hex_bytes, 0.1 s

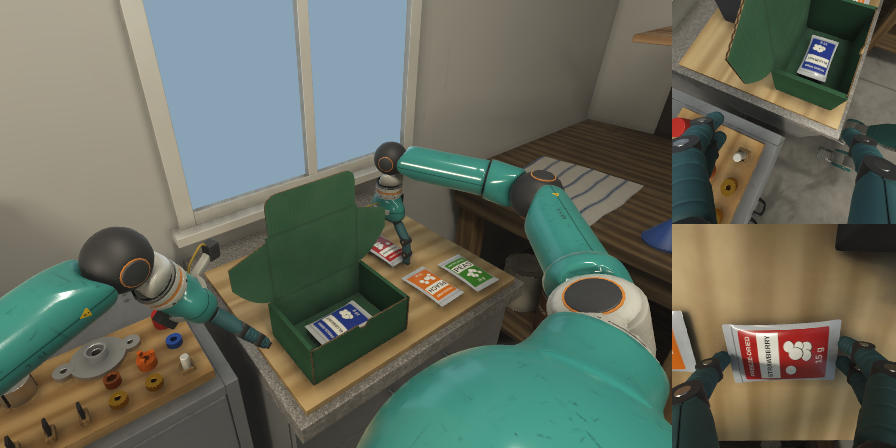R 104 598 859, -1 100 2, -65 -2 76, 114, tips 0 -67 146, 12 64 146, -12 64 146. L -182 463 475, 26 85 47, 83 5 -55, 126, tips 0 73 145, 12 -71 147, -12 -71 147. Base. Camera 1504, -2 53 85, 100 3 0

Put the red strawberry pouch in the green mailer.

7A974376D77B7F573B381800800800800800800800800800800800800800800800000800800800800800800800800800800800800
